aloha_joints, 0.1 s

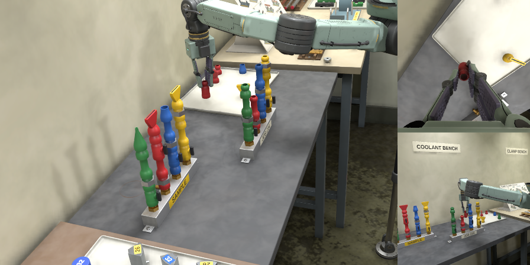R joints -43 105 88 85 75 93 20, 793 -4 92, 1 0 -100, -88 -47 0, 20. Torso joints 618. Base. Camera 540 1376 717, 18 -84 -50, -98 -14 -12
[-0.756, 1.831, 1.540, 1.484, 1.317, 1.619, 0.342, 0.17, 0.618, 0.000, 0.000, 0.000]

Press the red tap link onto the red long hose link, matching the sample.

[-0.860, 1.860, 1.462, 1.551, 1.282, 1.681, 0.612, 0.00, 0.618, 0.000, 0.000, 0.000]
